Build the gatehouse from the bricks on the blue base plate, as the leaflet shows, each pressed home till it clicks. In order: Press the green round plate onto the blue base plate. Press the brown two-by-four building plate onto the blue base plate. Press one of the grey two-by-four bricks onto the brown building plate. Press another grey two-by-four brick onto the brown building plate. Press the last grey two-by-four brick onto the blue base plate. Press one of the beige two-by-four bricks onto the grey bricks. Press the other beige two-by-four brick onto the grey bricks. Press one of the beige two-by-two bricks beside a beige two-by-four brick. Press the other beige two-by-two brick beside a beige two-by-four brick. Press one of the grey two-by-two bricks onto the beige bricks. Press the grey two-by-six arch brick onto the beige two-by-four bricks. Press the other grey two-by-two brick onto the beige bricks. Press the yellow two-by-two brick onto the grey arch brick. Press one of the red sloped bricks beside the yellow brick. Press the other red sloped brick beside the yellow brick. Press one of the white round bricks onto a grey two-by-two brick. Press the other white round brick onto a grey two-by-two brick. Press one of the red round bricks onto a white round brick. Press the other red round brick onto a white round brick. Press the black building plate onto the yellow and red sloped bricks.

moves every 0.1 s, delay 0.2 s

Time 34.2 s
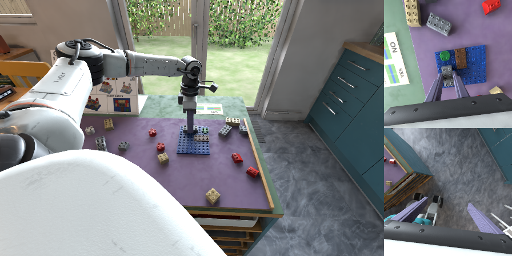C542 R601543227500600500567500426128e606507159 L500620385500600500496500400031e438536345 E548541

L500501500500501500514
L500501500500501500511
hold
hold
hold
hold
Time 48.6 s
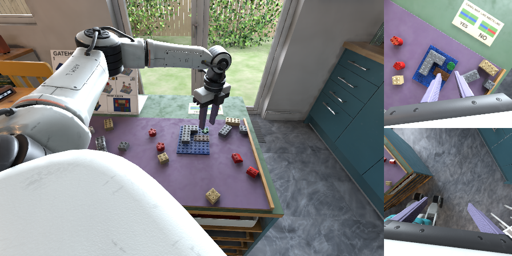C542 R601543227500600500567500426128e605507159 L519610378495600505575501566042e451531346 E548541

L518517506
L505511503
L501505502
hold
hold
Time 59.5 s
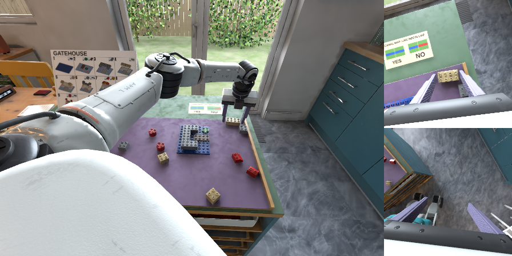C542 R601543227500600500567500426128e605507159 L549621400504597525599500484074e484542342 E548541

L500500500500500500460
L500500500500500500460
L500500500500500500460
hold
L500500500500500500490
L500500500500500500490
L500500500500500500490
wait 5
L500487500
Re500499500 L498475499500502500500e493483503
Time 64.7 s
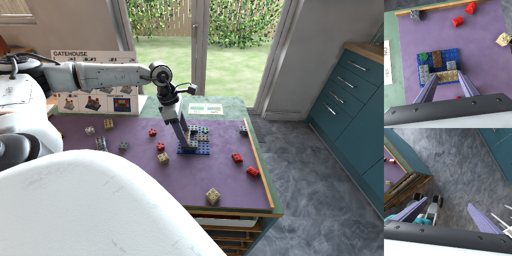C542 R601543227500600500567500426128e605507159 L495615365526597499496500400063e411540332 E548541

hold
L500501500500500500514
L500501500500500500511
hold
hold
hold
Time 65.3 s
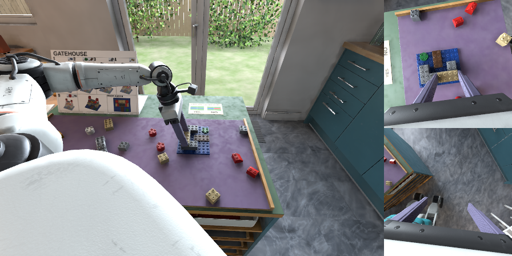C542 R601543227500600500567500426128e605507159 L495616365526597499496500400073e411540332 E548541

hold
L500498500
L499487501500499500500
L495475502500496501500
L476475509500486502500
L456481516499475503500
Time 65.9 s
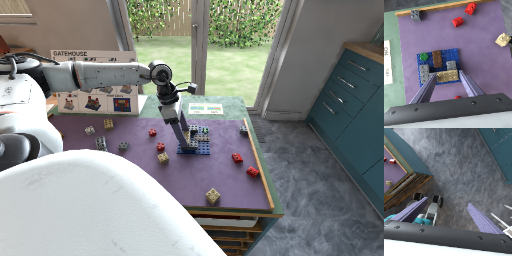C542 R601543227500600500567500426128e605507159 L495613365526597499497500400074e411540332 E548541

Re500500500 L445491519499467504500e476508478
L442499520498462505500e479509479
L442504520497458505500e484507482
L441505520496455505500e488504486
L442504519496453505500e492503490
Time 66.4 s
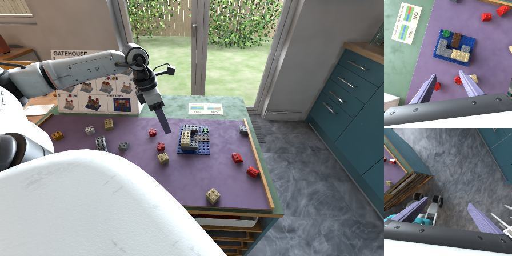C542 R601543227500600500567500426128e605507159 L472605373518598509545500411074e400542322 E548541

L443505518495453504500e494503492
L443504517495454503500
L442504517494456502500
L443505517495460501500
L445506518496464501500
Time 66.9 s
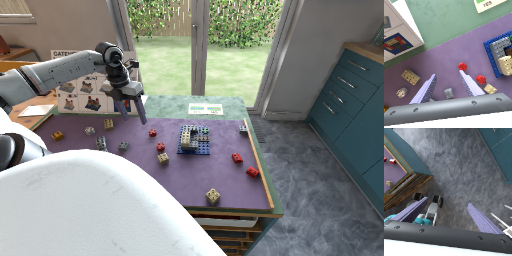C542 R601543227500600500567500426128e605507159 L440608383503600508598499479074e396544316 E548541

L448510517497472500500
L454514515498481500500e506501508
L468517511499490501500
L484516507
L494510503
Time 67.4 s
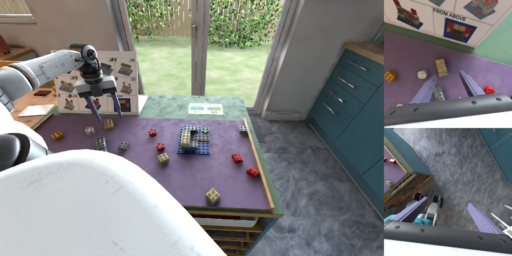C542 R601543227500600500567500426128e606507159 L410612392501600500592499539074e397543318 E548541

hold
hold
hold
hold
L500506501500499500468
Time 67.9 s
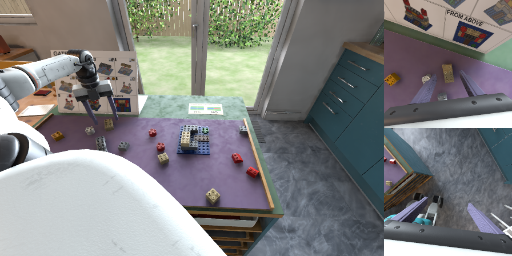C542 R601543227500600500567500426128e605507159 L406617394500600500591500541074e398543319 E548541

L501512501
L501512501
L500509501
L500505500
hold
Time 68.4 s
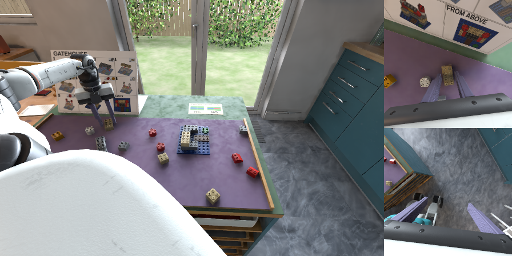C542 R601543227500600500567500426128e605507159 L406621394500600500591500542042e399543320 E548541

hold
hold
L500500500500500500460
hold
hold
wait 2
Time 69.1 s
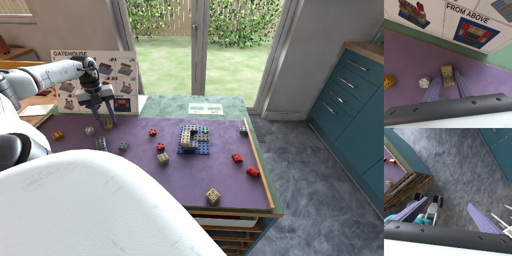C542 R601543227500600500567500426128e605507159 L406622394500600500591500542042e399543320 E548541

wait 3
L500487500
L503475499
L519470497500503500500
L537471495500506500500
L549479493500507500500
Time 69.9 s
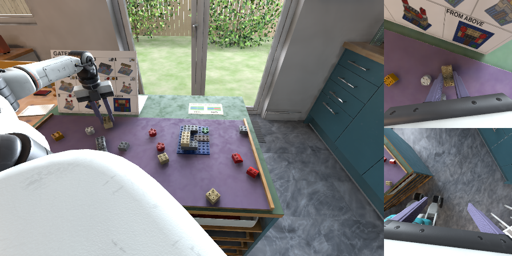C542 R601543227500600500567500426128e605507159 L406617394500600500591500542031e398543320 E548541

L554488492499508500500
L557493492499510500500
L557495492499511499500
L557496491500511499500
L557496491500511499500
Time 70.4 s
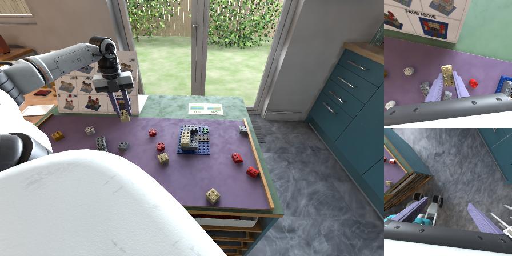C542 R601543227500600500567500426128e606507159 L429607391499600500595501530031e401541323 E548541

L557495492500510499500
L557495492499510499500
L557495492500510500500
Re500500501 L556496492500509500500e531491519
L555499492500507499500
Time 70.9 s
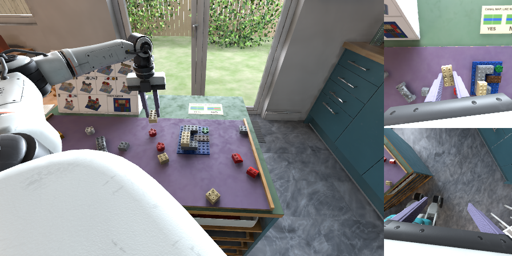C542 R601543227500600500567500426128e605507159 L464604386500600500600500508031e412539332 E548541

L551501493500505499500
L538507494
L524511497
L511511499
L503508500
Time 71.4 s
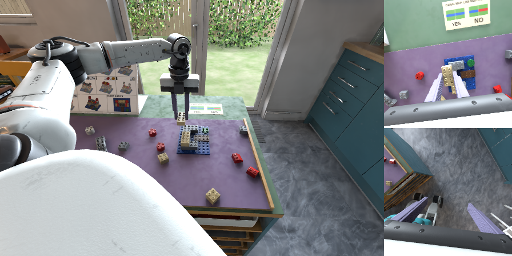C542 R601543227500600500567500426128e605507159 L492604382499600500600501496031e429535342 E548541

L500505500
L500503500
hold
hold
hold
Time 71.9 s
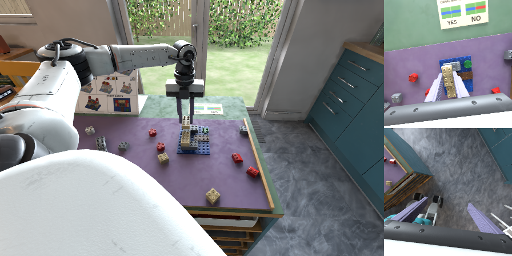C542 R601543227500600500567500426128e605507159 L495608382500600500600500496031e431536343 E548541

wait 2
L501503500
L501506500
L501509500
L501511499
L500510499
L500509499
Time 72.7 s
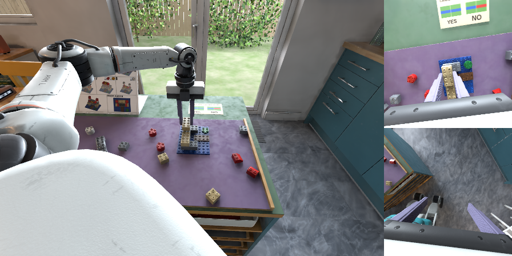C542 R601543227500600500567500426128e605507159 L495610382500600500600500496031e432537343 E548541

L500508499
L500508500
L500509500
L500512500
L500515500
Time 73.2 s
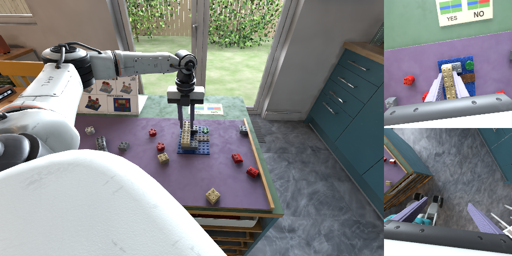C542 R601543227500600500567500426128e605507159 L496615381500600500600500496031e432538343 E548541

L500516500
L499515500
L499514500
L500509500
L500503500
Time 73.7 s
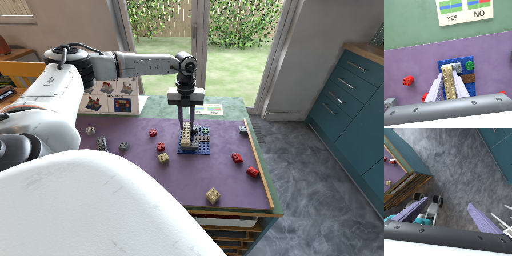C542 R601543227500600500567500426128e606507160 L496616382500600500600500496031e432538344 E548541

L500502500
hold
hold
hold
L500500500500500500500
hold
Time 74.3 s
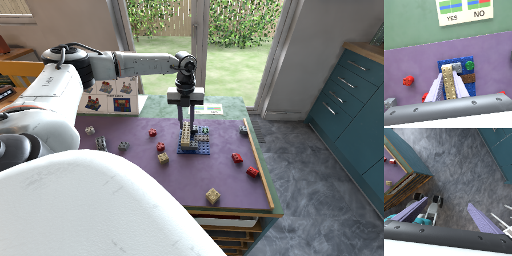C542 R601543227500600500567500426128e605507159 L496616381500600500600500496031e432538343 E548541

hold
hold
L500500500500500500515
L500500500500500500511
hold
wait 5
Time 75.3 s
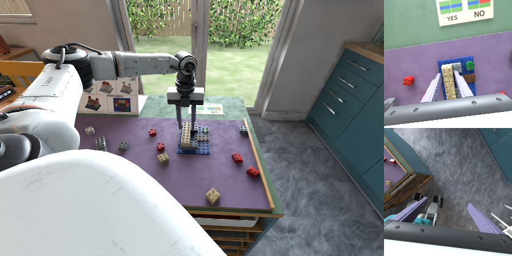C542 R601543227500600500567500426128e605507159 L496616381500600500600500496042e432538343 E548541

hold
L499489499500502500500
L498476496500506500500
L488475479500520500500
L476484460500536500500
L470494451499546500500
L470503450499550501500
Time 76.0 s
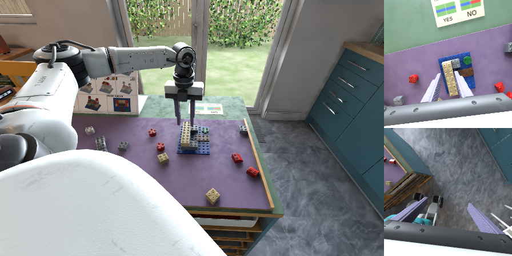C542 R601543227500600500567500426128e605507159 L495609379500600501599500488042e427537341 E548541

L472513451499544501500
L473519452499535500500
L480522465499522500500
L489521481
L496515493
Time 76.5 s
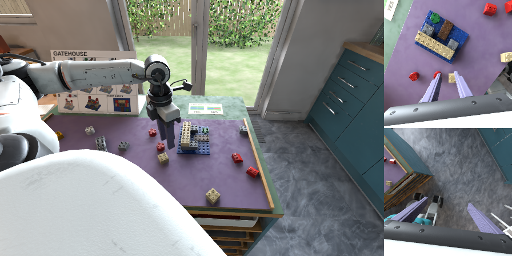C542 R601543227500600500567500426128e605507159 L478611351500600501554501416042e406540328 E548541

hold
hold
hold
L500500500
hold
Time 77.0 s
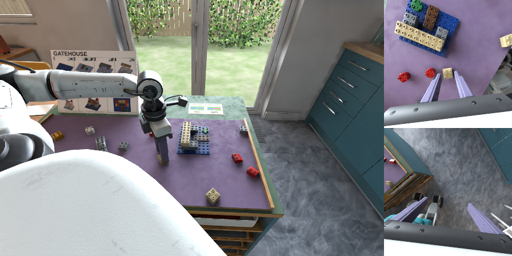C542 R601543227500600500567500426128e605507159 L475617346500600500548500412042e403541325 E548541

hold
L500506500
L500512500500499500500
L499512500
L500509501
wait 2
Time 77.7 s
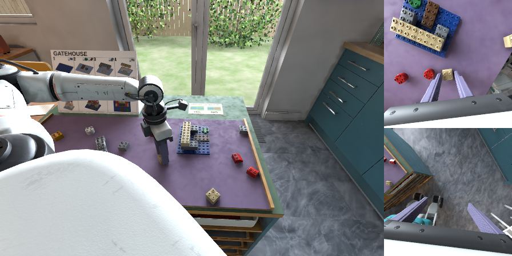C542 R601543227500600500567500426128e605507159 L475621346500600500549500413042e403541325 E548541

L500500500
hold
L500500500500500500460
hold
hold
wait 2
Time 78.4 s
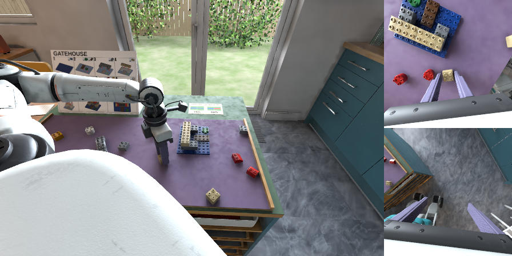C542 R601543227500600500567500426128e605507159 L475622346500600500549500413032e404541326 E548541

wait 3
L500489500
L502476502500501500500
L509467512500506500500
L518465524500512501500
L526473534499518501500
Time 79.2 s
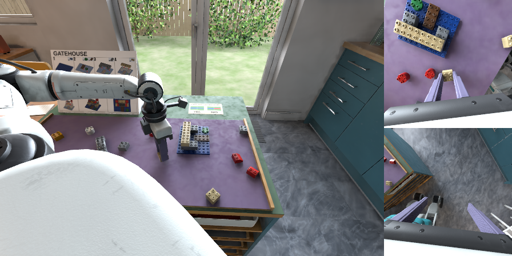C542 R601543227500600500567500426128e605507159 L475617346501600500548500412030e403540325 E548541

L532484541500521500500
Re500500501 L534491544501522500500e540490525
L534494545501522500500
L533496545501518499500
L531501541501512499500
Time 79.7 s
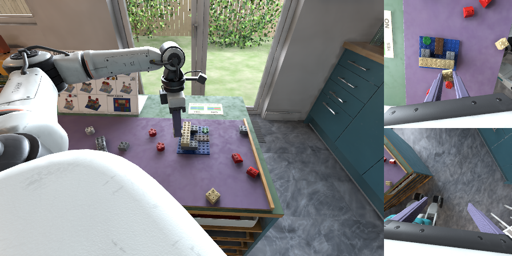C542 R601543227500600500567500426128e606507159 L490604365500600499516499401030e420537338 E548541

L523507531502506500500
L514512519502502500500
L506511510
L501509503
L500506501
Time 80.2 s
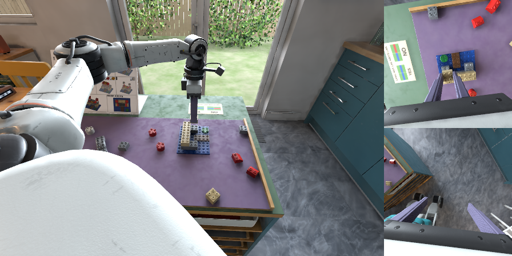C542 R601543227500600500567500426128e605507159 L503605383500600499496499400030e439536345 E548541

L500504500
hold
hold
hold
hold
